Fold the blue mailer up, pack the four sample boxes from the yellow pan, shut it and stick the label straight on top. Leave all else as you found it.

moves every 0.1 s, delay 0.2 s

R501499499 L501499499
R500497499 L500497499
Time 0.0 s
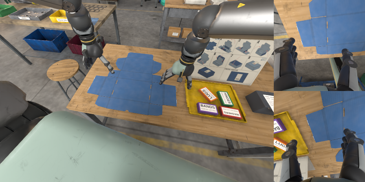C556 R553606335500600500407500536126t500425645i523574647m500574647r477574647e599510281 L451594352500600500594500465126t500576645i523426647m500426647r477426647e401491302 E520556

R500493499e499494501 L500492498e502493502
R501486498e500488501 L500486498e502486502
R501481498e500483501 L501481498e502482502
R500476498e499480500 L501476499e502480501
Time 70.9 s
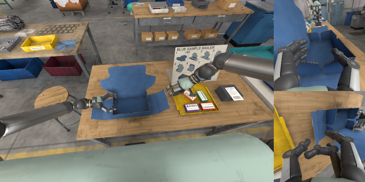C556 R561639341441581493420441491000t500465645i523523647m500479598r477526649e635550284 L463652331599510510508522403067t500544644i523459647m500459647r477458645e371587267 E494556

R513517501500500507500
R508535501499500509500
R502543500499500507500
R497539499500501504500
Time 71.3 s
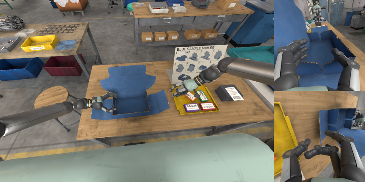C556 R567646342434574493426433491000t500465645i523523647m500479598r477523646e635554284 L463652331599510510508522403067t500544644i523459647m500459647r477458645e371587267 E494556

R490529498500501504500
R482519496499500507500
R476507497499500509500e493509507
R472496497499501510500
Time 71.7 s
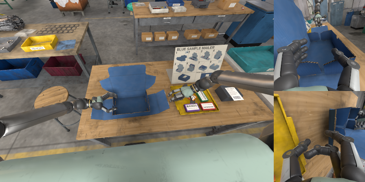C556 R564662341427568491432427492000t500465645i523523647m500479598r477523646e631562289 L463652331599510511508522403067t500544644i523459647m500459647r477458645e371587267 E494556

R469490496499501509500
R469489496500501505500
R468488496
R468489496500500499500r500499501
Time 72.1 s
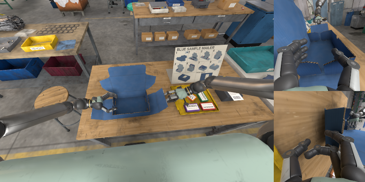C556 R552660340419557491443418494000t500465645i523523647m500479598r477523646e630564290 L463652331599510510508522403067t500544644i523459647m500459647r477458645e371587267 E494556

R467489496501500497500
R467489496501500496500
R467490496500500496500
R466492496500500494500r500501500e489496516
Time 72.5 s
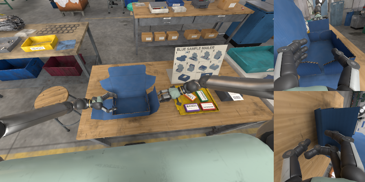C556 R538655338420559492441420493000t500465645i523523646m500479598r477522647e629564292 L463652331599510510508522403067t500544644i523459647m500459647r477458645e371587267 E494556

R467495496501500491500r500503500
R468499496502499487500r500504500
R476503497502499483500r500506500
R487508498502500481500r500508502
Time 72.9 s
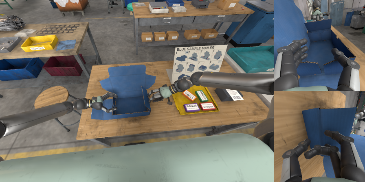C556 R524653337427568492432427493000t500465645i523522646m500479598r477520646e623562299 L463652331599510510508522403067t500544644i523459647m500459647r477458645e371588267 E494556

R495510499503500481500i500501501r500503501
R500511500503500480500r500498500e473491525
R502510500502500480500i500499501r500496500e470489526
R502509500502500480500i500497501
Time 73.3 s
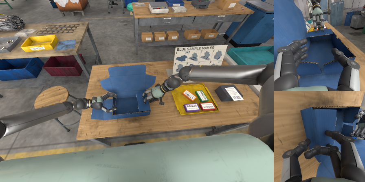C556 R519656336448585495415448490000t500465645i523524647m500479598r477527647e614559310 L463652331599509510508522403067t500544644i523459647m500459647r477458645e371587267 E494556

R502507500502500480500i500495500r500495499
R503505500502500480500i500493499r500493499
R504504501503500479500i500492498r500492498
R505505501503500479500i500491497r500491498
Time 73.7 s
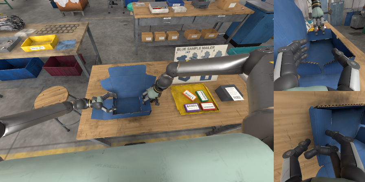C556 R520658336474597497404474489000t500465645i523525648m500478597r477524647e600554320 L463652331599509510508522403067t500544644i523459647m500459647r477458645e371587267 E494556

R506504501502500484500i500490496r500490497
Rm500500501
hold
hold
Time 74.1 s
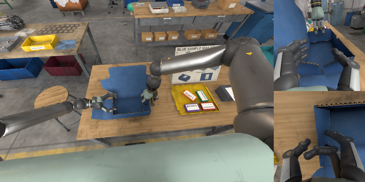C556 R522659337498600501401498488000t500465645i523522646m500478596r477522646e587552326 L463652331599509510508522403067t500544644i523459647m500459647r477459645e372587267 E494556

Rt500519500i500501500m500501502r500501500
Rt500525496m500501503
Rt500526494i500489500m500501504r500488499
Rt500525491i500485498m500501504r500484496
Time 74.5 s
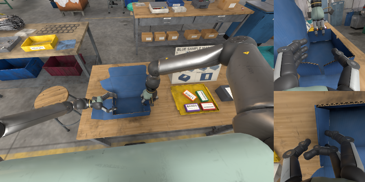C556 R522659337499600501401499488000t500473645i523524646m500478596r477524647e586552326 L463652331599509510508522403067t500544644i523459647m500459647r477459645e371587267 E494556

Rt500521492r500484496
Rt500521491
Rt500522490m500501502
Rt500522490m500499501
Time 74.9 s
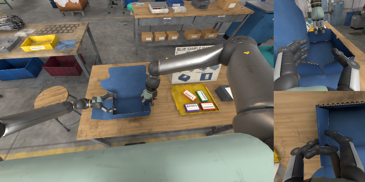C556 R522659337499600501401499488000t500492641i523523648m500479598r477522647e586552326 L463652331599509510508522403067t500544644i523459647m500459647r477459645e371587267 E494556

Rt500522489i500486496m500498500
L500510496
hold
hold
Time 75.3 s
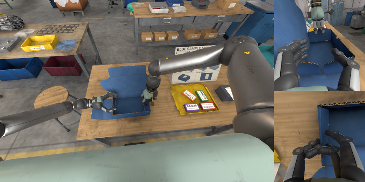C556 R522659337499600501401499488000t500496642i523525648m500480599r477524648e586552326 L463652331599509510508522403067t500544644i523459647m500459647r477459645e371587267 E494556

R500507500500500497500
R500510500500500495500
R499512500500500495500m500497499e482504505
R499514501500501495500m500496498e481504505
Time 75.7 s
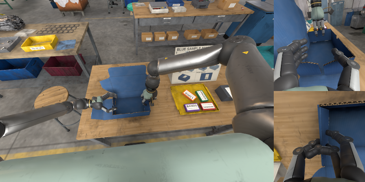C556 R522659337502600501401502488000t500496642i523525648m500480598r477524648e584552327 L463652332599510511508522403067t500544644i523459647m500459647r477459645e371587267 E494556

R499515501500501494500m500494498
R499516501500500493500m500493498
R500517501500500493500m500493498
R500517501500501494500m500493498
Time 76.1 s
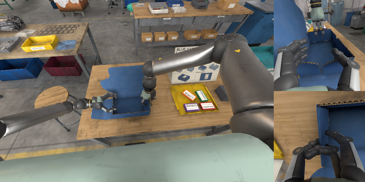C556 R521660338510599502401510488000t500495642i523523648m500478597r477522647e577551330 L463652332599509510508522403067t500544644i523459647m500459647r477458645e371588268 E494556

R501518501500501494500
R501518501500500494500
R501518501500500494500
R501518501499501495500m500501502
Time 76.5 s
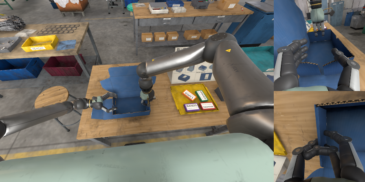C556 R522660338518598504402518488000t500494642i523518647m500477596r477517646e570552331 L463652332599509510508521403067t500544644i523459647m500459647r477458645e372588268 E494556

R501518501499501496500m500502504
R501518501499500496500m500502505
R501516501499500497500m500501507e484508501
R501516501499501497500e486503500
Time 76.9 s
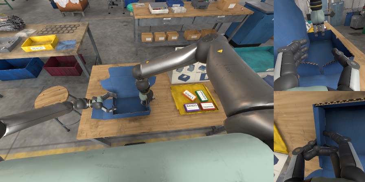C556 R521661338525597504404525488000t500494642i523518647m500478595r477517646e564553331 L463652332599509510508521403067t500544644i523459647m500459647r477458645e371588268 E494556

Rm500500507
hold
hold
hold
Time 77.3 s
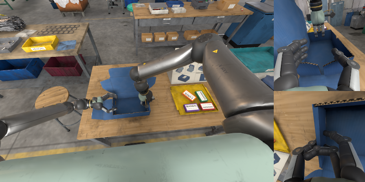C556 R522662338526596505404527489000t500494642i523518647m500478595r477517646e562552331 L463653332599509510508521403067t500544644i523459647m500459647r477458645e372588269 E494556

L501507497
L501504497
R500515500498501502500 L501497498t500499502r500501502
R498514500498501505500 L500490499t500497503r500504503
R497513500498500506500 L495486500504501502500t500495502r500508504
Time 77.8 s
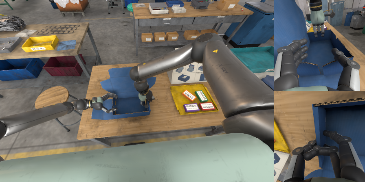C556 R522662337526596504404527489000t500494642i523518647m500478595r477517646e563552331 L463653331599510511508521402068t500545644i523459647m500459647r477458645e371588267 E494556

R497512499498500505500m500500503 L488487499509504505500t500498500r500502501
Rm500499505 L479493498515508509500r500499499
L472499498521511513500
Rm500498504 L468500498524513515500r500497499
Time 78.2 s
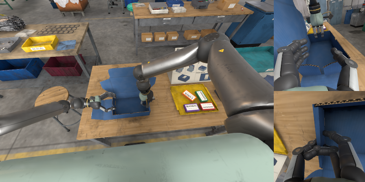C556 R521662337520598504403520489000t500493643i523517647m500479595r477516646e567552330 L459648330599514508503529405065t500542646i523459647m500459647r477462648e367580267 E494556

L468500498524513515500
L469500497524513515500r500499500
L469500497524513515500e495468503
L469500497523513516500
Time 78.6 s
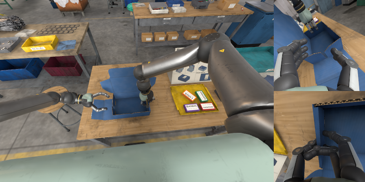C556 R521662337520598503403520489000t500493643i523517647m500478595r477516646e567552330 L445648329594534500478560423065t500542645i523459647m500459647r477459647e364567268 E494556

L469500497523513516500
L470500496524513515500e493484486
L470501496524513515500e491493481
L469501496524513515500
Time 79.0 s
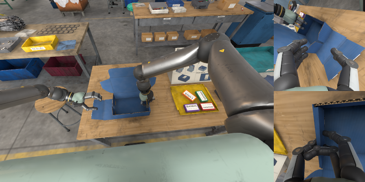C556 R521662337520598503403520489000t500493643i523517647m500478595r477516646e567552330 L431649327583555499451574455065t500542645i523459647m500459647r477459647e361556265 E494556

L472500497522512514500
L483500498513507509500
hold
hold
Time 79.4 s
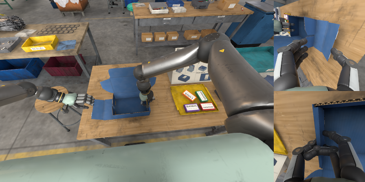C556 R521662337520598504403520489000t500493643i523517647m500478595r477516646e567552330 L418649326571570508431571490065t500542645i523459647m500459647r477459647e358553257 E494556

hold
R497512499
hold
L501500501
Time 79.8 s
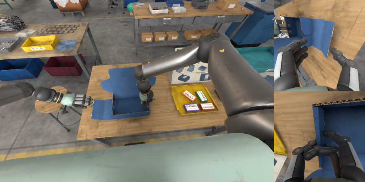C556 R521662337520598503403520489000t500493643i523517647m500478595r477516646e567552330 L418649326570571508430571491065t500542645i523459647m500459647r477459647e358553257 E494556

L501501502
hold
L500500501
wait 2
L505516501501500500500
L510531501
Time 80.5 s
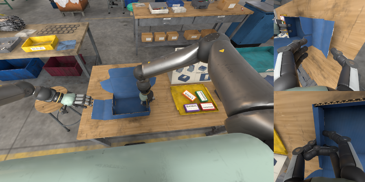C556 R521662337520598503403520489000t500493643i523517647m500478595r477516646e567552330 L418649326570571508430571491065t500542645i523459647m500459647r477459647e358553257 E494556

L513534501500501500500
L515528502
L521517503
L526506503
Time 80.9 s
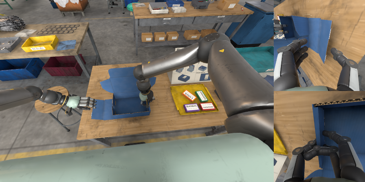C556 R521662337520598503403521489000t500493643i523517647m500478595r477516646e567552330 L422661327570571508430571492065t500542645i523459647m500459647r477459647e361559264 E494556

L528498503
L527495503500500501500
L524490503500500502500
L521483503t500501500
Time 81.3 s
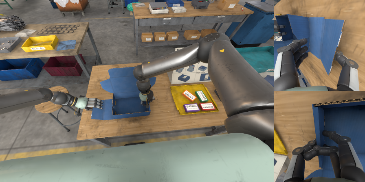C556 R521662337520598504403520489000t500493643i523517647m500478595r477516646e567552330 L433663328570571508430571492065t500542645i523459647m500459647r477459647e363561268 E494556

L520477503501500498500
L518473503501500494500t500499499
L519472503501500491500t500496499
L521474503501500488500t500492499
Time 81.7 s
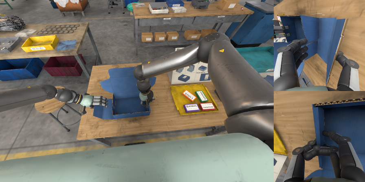C556 R521662337520598503403520489000t500493643i523517647m500478595r477516646e567552330 L442655329571570508430571493069t500546645i523459647m500459647r477459647e362559267 E494556

L524477504502500484500t500490500e500503500
L522482504502500484500t500490500e501506501
L505495501501500492500t500492501
L485508498500500500500t500497502
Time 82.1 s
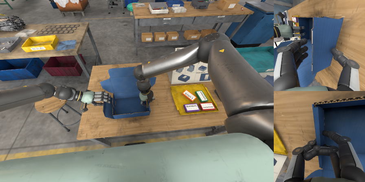C556 R521662337520598503403520489000t500493643i523517647m500478595r477516646e567552330 L451644330583556510445583494063t500540644i523459647m500459647r477459647e362559266 E494556

L477515497499500504500t500504502
L478518497499500505500t500511501
L474514497500500505500t500517499
L468507497500500505500t500518497
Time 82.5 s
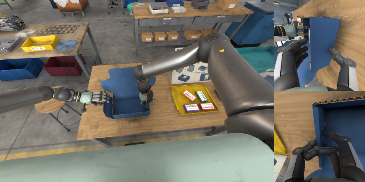C556 R521662337520598504403521489000t500493643i523517647m500478595r477516646e567552330 L445648329582556510445583494061t500538646i523459647m500459647r477459647e361560265 E494556

L461500496499500505500t500506498
L457495495499500504500t500496500
L455493495499500503500t500491501
L459493495499500503500e496490489
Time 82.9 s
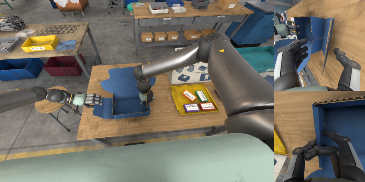C556 R521662337520598503403520489000t500493643i523517647m500478595r477516646e567552330 L430650328578561510439579493075t500552644i523459647m500459647r477459647e359557258 E494556

L476496498t500495500e499492496
L493499500
L500500500
hold
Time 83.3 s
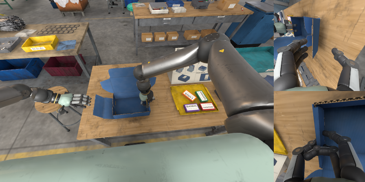C556 R521662337520598504403521489000t500493643i523517647m500478595r477516646e567552330 L416648326576564509437577493067t500544645i523459647m500459647r477459647e358554256 E494556

Lt500491500i500509500m500510500r500508500
L501500501i500515500m500511502r500514500
Li500515500m500519497r500514500
Li500512499m500519496r500512500
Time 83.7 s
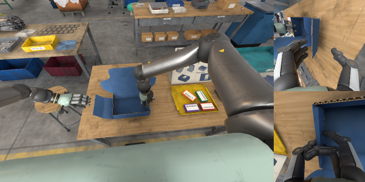C556 R521662337520598503403520489000t500493643i523517647m500478595r477516646e567552330 L416648326576564509436577493059t500540645i523463647m500464647r477463647e358554256 E494556

Lm500518495
Lm500517494
Li500501500m500517493
Lm500516492
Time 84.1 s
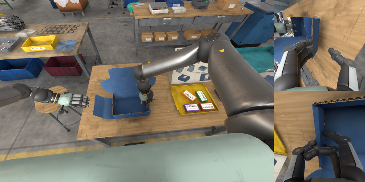C556 R521662337520598503403520489000t500493643i523517647m500478595r477516646e567552330 L416648326576564509436577493033t500535645i523477646m500485643r477476647e358554256 E494556

Lm500515491
Lm500515490
Lm500514489
Lm500513488
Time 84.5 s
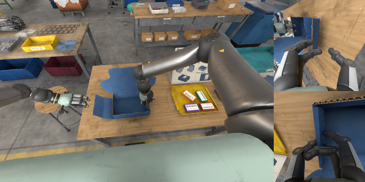C556 R521662337520598503403520489000t500493643i523517647m500478595r477516646e567552330 L416648326576564509436577493013t500535645i523477646m500504633r477477647e358554256 E494556

Lm500511488
L501502500m500507490
L502515500500500498500m500504492
L505528501501500495500m500502493
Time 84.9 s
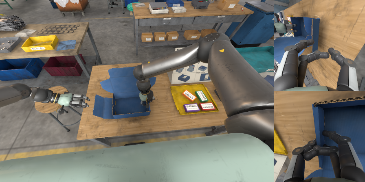C556 R521662337520598503403520489000t500493643i523517647m500478595r477516646e567552330 L416648326576564509436577493000t500535645i523477646m500520619r477477647e358554256 E494556

L509530501501500493500m500501494
L514522502501500494500m500501494
L522512502501500496500m500500494
L528503503m500500494
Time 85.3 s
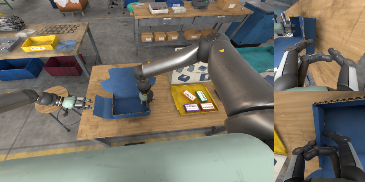C556 R521662337520598503403521489000t500493643i523517647m500478595r477516646e567552330 L418658326581558509443582494000t500535645i523477646m500522611r477477647e360562261 E494556

L531497504500500501500m500500494
L532494504500500502500m500499494
L532491504500500503500m500499494
L532490504499500503500m500499495e503495508
